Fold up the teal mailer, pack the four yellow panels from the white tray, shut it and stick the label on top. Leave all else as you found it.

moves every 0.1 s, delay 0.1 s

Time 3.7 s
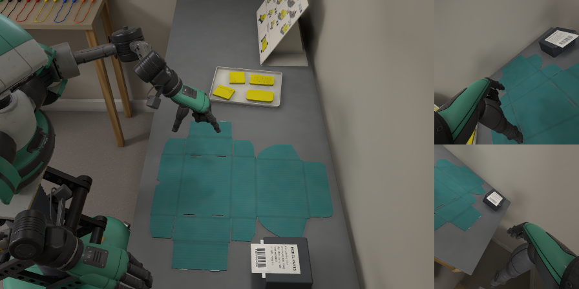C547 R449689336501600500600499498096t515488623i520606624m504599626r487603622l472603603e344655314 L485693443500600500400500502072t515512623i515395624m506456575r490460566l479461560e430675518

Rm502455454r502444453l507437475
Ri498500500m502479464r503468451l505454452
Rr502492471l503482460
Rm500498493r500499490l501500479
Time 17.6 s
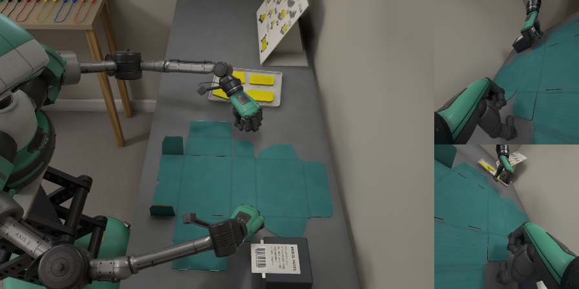C547 R516735390513598512544483588009t516515607i520535572m506544574r490540566l479539559e420697345 L523735478517595475444531577009t516484607i520465572m506456574r490460566l478461560e422702528

hold
L499500500
R501501500 L500502500
R501507499 L500508500
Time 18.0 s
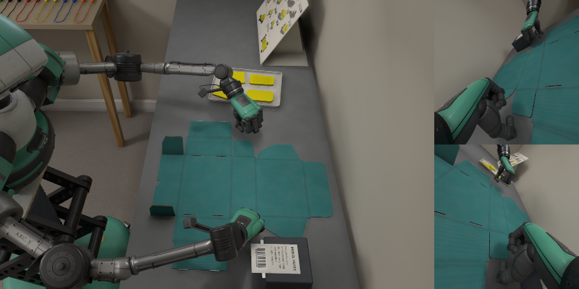C547 R516736389514598513543482588009t516515607i520535572m506544574r490540566l479539559e420698345 L523736478518595475444531577009t516484607i520465572m506456574r490460566l478461560e422703527

R501513499 L499514500
R500515500 L498516500
R498512500 L497513500
R494508501 L494507501
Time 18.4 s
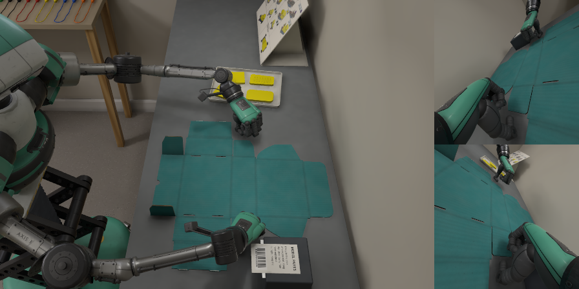C547 R517740389514598513543482588009t516515607i520535572m506544574r490540566l479539559e420699346 L523741478518595475444531577009t516484607i520465572m506456574r490460566l478461560e422705527

R491507501e494502490 L491503501e493501512
R489507501 L489503501
R487506500 L486502502500499500500
R485506501500499501500 L484502502
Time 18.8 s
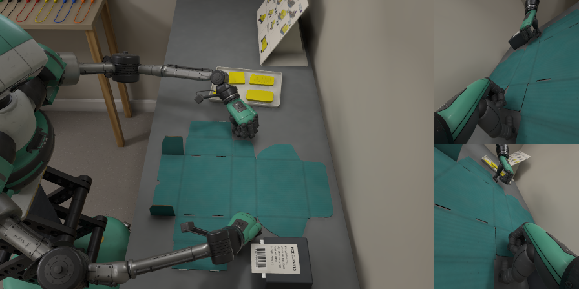C547 R514740389514598512543483588007t513518607i520535572m506544574r490540566l479539559e419699343 L520742478518595475445531577008t515483607i520465572m506456574r490460566l478461560e419705530

R485506501 L484502501
R487506501 L487502501
R491505500 L491502500
R494505500 L495502500
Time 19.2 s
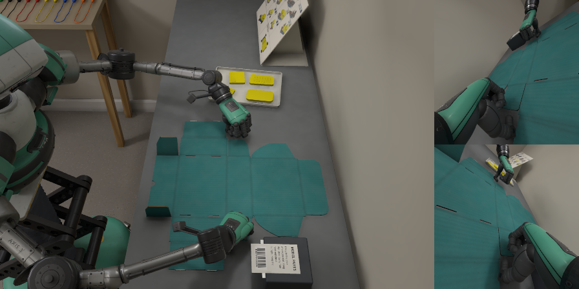C547 R509741390514598512542483589006t513518607i520535572m506544574r490540566l479539559e415700339 L514742479519595476444531577007t515483607i520465572m506456574r490460566l478461560e414706536

hold
L499502500
hold
B499500500
B491500500
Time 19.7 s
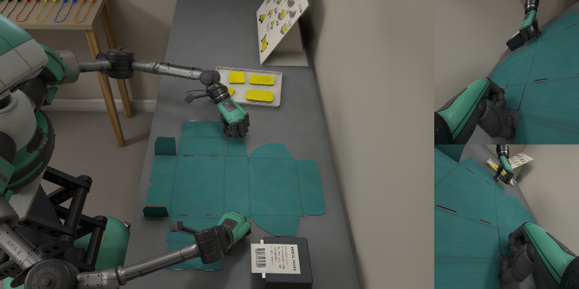C547 R508741390513598512543483589006t513518607i520535572m506544574r490540566l479539559e414700338 L513742479519595476444531577007t515483607i520465572m506456574r490460566l478461560e413706537

B477500499
B460501499
B448502499
L494501500499499500500 B442502499
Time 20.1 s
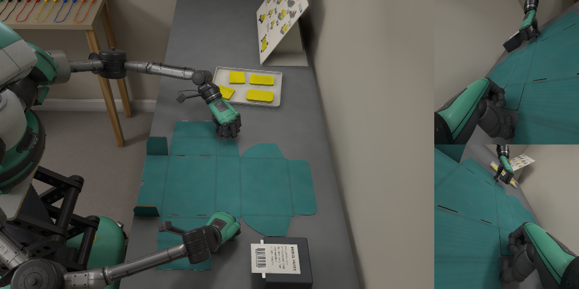C547 R501741390513598512543484589005t512519606i520535572m506544574r490540566l479539559e406700338 L506742479518595476444530577007t513482607i520465572m506456574r490460566l478461560e406706537

B444501498
B452501498
B465501499
B481501500
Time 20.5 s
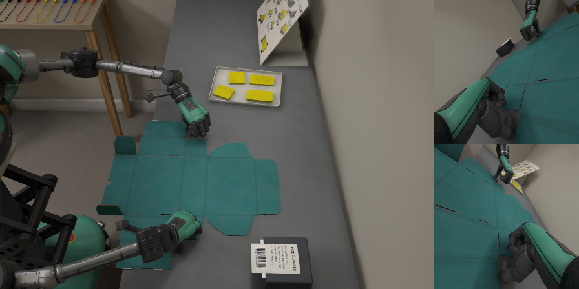C547 R474740390514598512543483589007t514518607i520535572m506544574r490540566l479539559e382701339 L479742480518595475444531577008t515484607i520465572m506456574r490460566l478461560e383707538

hold
hold
Rt501499500
hold
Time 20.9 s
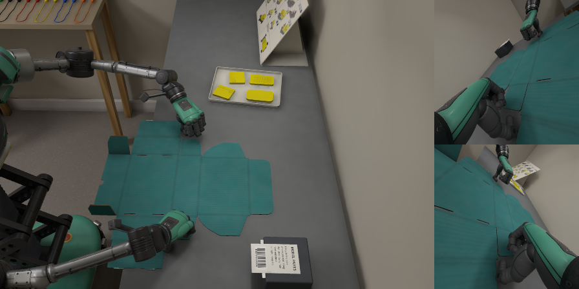C547 R472740391513598512543483589009t517516607i520535572m506544574r490540566l479539559e377700339 L477742480518595475444531577009t516484607i520465572m506456574r490460566l478461560e378706539

hold
hold
R502501500500501501500 L502501500501500501500
R504501499498504503500 L503502499504498504500
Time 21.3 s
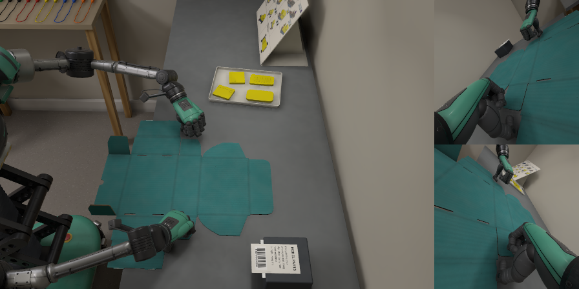C547 R471740391513598512543484589008t517516607i520535572m506544574r490540566l479539559e377700339 L477742480518595475444531577008t516484607i520465572m506456574r490460566l478461560e378706539

R507502498496508505500 L504503499507496506500
R508502498495511506500 L505503499509495507500
R508502498494511507500 L505503500510495508500
R508502498494511507500 L505503500510495508500
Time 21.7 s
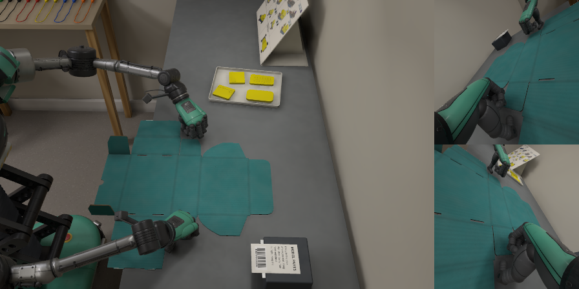C547 R474741390507600505555492583009t516516607i520535572m506544574r490540566l479539559e380698341 L478743480511598486437517576009t516484607i520465572m506456574r490460566l478461560e381704536

R509502498494511506500 L505502500509495508500
R508501498495511506500 L505501499509495508500
R508501498495511507500 L505502499510495508500
R508501498494511507500 L505503499510495508500
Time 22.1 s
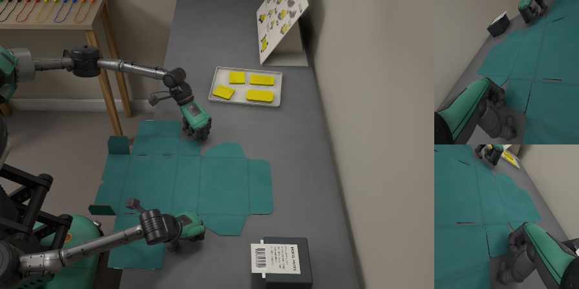C547 R477742389497600496568504574009t516516607i520535572m506544574r490540566l479539559e384695345 L480744481499600499431500572009t516484607i520465572m506456574r490460566l478461560e387699531

R507502498494510506500 L505503499509495508500
R505503500496506504500 L503503498506497505500
R502504503 L501503497
R500503506 L499503495
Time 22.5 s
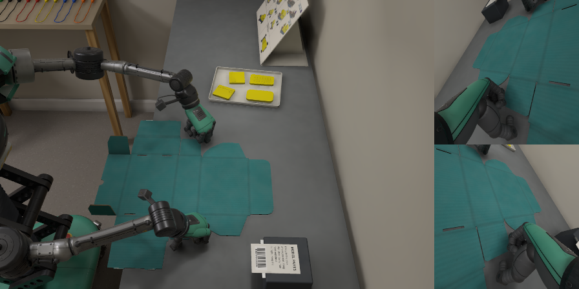C547 R479742388489599491575514565009t516515607i520535572m506544574r490540566l479539559e388693351 L481745480489599509428486568009t516484607i520465572m506456574r490460566l478461560e392696523

R500503508 L499502493
R500503510 L500502490
R500503510 L500502490
R500503507 L500502493
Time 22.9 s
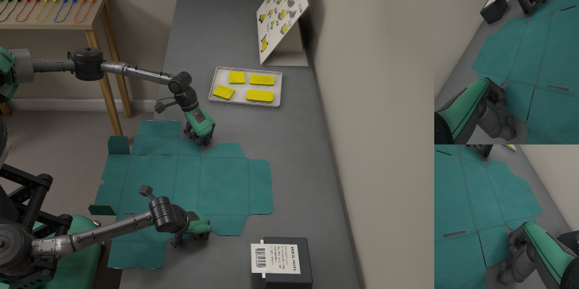C547 R479742391489599490575515565009t514515607i520535572m506544574r490540566l479539559e388693353 L481745478490599510428486568009t515485607i520465572m506456574r490460566l478461560e392696522

hold
hold
R501503504
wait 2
R500500503 L501499497
R500496503 L501496497
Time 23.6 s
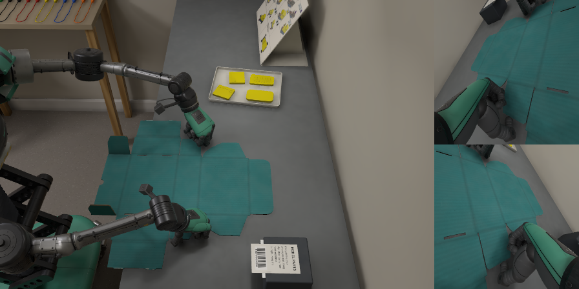C547 R479742391489599490575515565010t513514607i520535572m506544574r490540566l479539559e389693353 L481745477490599510428486568010t513485607i520465572m506456574r490460566l478461560e393696521

R501492503 L500492496
R500487504 L499488496
R499484507 L499484494
R500483510 L499483491
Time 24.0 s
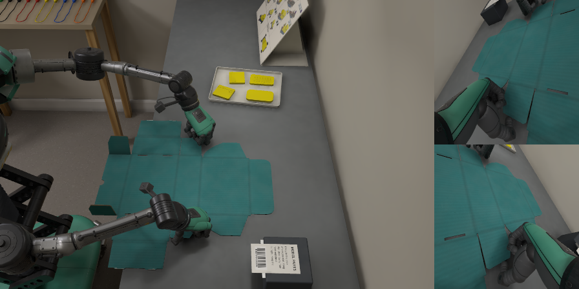C547 R479740391489599490575515565010t513514608i520535572m506544574r490540566l479539559e389692353 L481743477489599510428486568010t513485608i520465572m506456574r490460566l478461560e393695522

R501481514 L499481486
R501479519e504488506 L499479481
R501480525 L499480475
R501484530 L499484471
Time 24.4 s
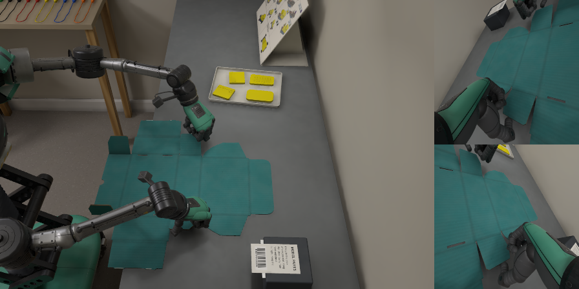C547 R479733394489599490575515565011t512513608i520535572m506544574r490540566l479539559e390688354 L481736474490599510428486568011t512486608i520465572m506456574r490460566l478461560e394692520

R502492532501500500500 L499492467e506492485
R502500532 L500500467
R502507530500502500500 L500507470500498500500
R503513526500504500500 L501513474500496500500
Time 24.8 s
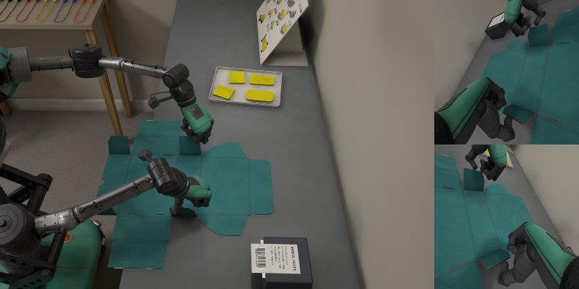C547 R479725406489599491575514565009t513515607i520535572m506544574r490540566l479539559e392684360 L480727462490599510428486568009t512484607i520465572m506456574r490460566l478461560e397687514

R503518522500504500500 L501518478500496500500
R502521519500504500500 L501522481500496500500
R502516517501504499500 L501518483499496499500
R500513515501504499500 L499513485499496499500
